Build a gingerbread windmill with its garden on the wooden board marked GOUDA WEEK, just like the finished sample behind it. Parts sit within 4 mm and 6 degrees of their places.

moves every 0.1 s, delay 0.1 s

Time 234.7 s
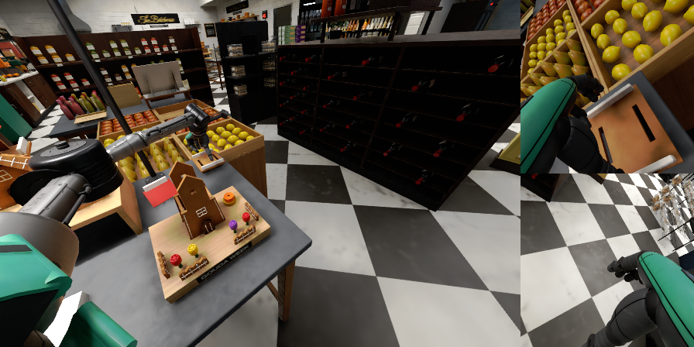C538 R634539223501600501589499545096t515488623i521606624m504606625r487607622l472604602e581520137 L435595414502600501559500419096t514519620i523386617m505392621r486434610l477451593e418543313 E525530

Lr502484492l499473481
Lt501501498r502495497l501492491
L500504500t500495504i499507505m500505504r501504504l503502502
L500512500t500495505
L500517500501500501500m500505504r500505504
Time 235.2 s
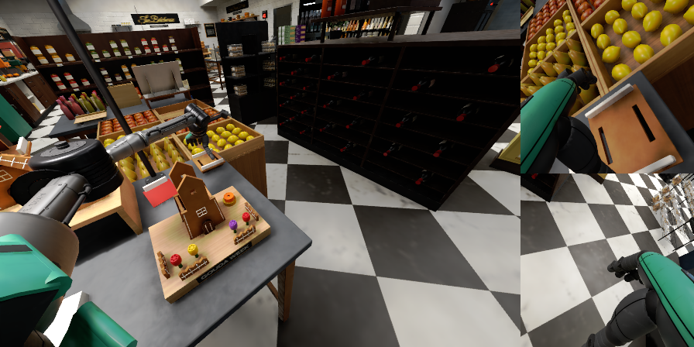C538 R634539223501600501589499545096t515488623i521606624m504606625r487607622l472604602e581520137 L435596414502600501559500419096t515535608i521372609m504371609r487371606l470378587e418543313 E525530

L500517500t500498502i501500500m500499500
L500513500t500499500i500501501m500501500
Lt500501500m500502502
L499501499t500500499i500501500m500501500
Lt500496502i500502501m500501501
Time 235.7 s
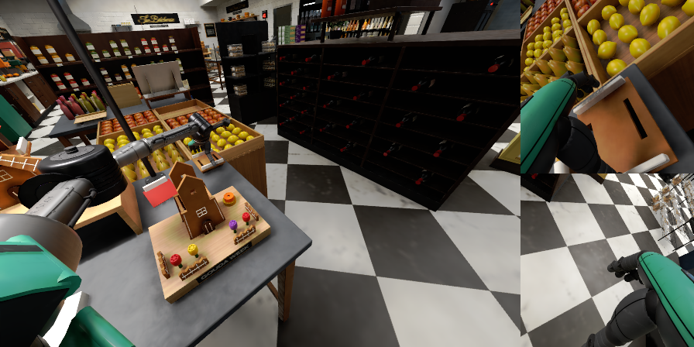C538 R634539223501600501589499545096t515488623i521606624m504606625r487607622l472604602e581520137 L436603414501600502559501419096t515531612i521377613m504376613r487376610l471382591e418546313 E525530

Lt500499500i500499500
L500500500t500498502i500501501m500501501
Lt500502500m500502502r500503502l500503503
Lt500498502i500505504m500504504r500505504l500505505
Lt500497502m500505504r500505504l500505505
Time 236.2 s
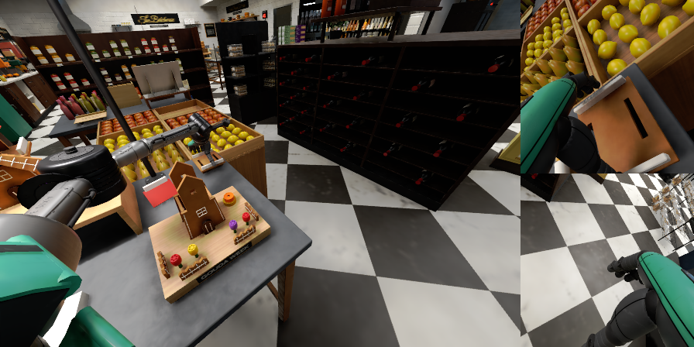C538 R634539223501600501589499545096t515488623i521606624m504606625r487607622l472604602e581520137 L435603414501600502559501419096t515529613i521378614m504377614r487376611l472382592e418546313 E525530

Lt500496502i500504503m500506504r500505504l500505504
Lt500497502i500506504m500506504r500506504l500505504
Lt500497502m500505504r500506504l500507505
Lt500497502i500501500m500505503r500506503l500508505
Lt500498501m500506503r500506503
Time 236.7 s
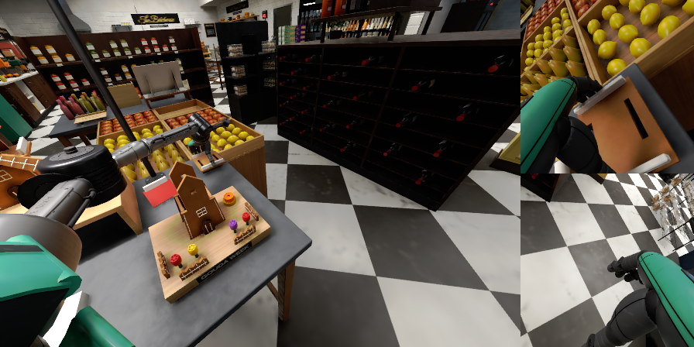C538 R634539223501600501589499545096t515488623i521606624m504606625r487607622l472604602e581520137 L435603414501600502559501419096t515524616i521385619m504385621r488386618l472393600e418546313 E525530

Li500502501m500502500r500501500l500499500
Lt499495502i500505503m500502500r500501500
Lt499491503i500507503m500503500r500502501
Lt499490504m500504501r500502501
Lt499492503m500505501
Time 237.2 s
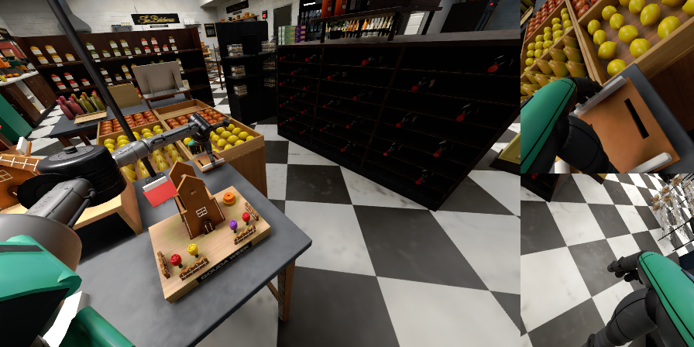C538 R634539223501600501589499545096t515488623i521606624m504606625r487607622l472604602e581520138 L435603414501600502559501419096t516520619i521386619m504387622r487387619l472397603e418546313 E525530

Lt499493502i500506503r500504501
hold
L500497500
L499489499499501500500
L500480495499504500500t498495501i500507502m500505501r501502501
L502473487500507500500
L504466477500512500500
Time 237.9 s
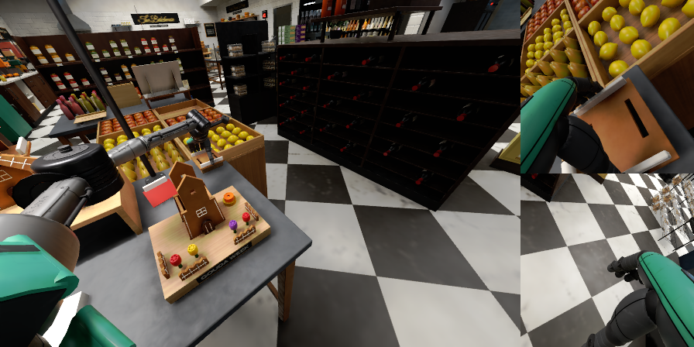C538 R634539223501600501589499545096t515488623i521606624m504606625r487607622l472604602e581520137 L435599413501600501557500418096t516519619i521386620m504388622r487388619l472396603e416544312 E525530

L505460468500517499500t497496501r500504501e463484477
L506455462500522499500
L506452458499526499500
L507451457499529500500
L509451457499530500500
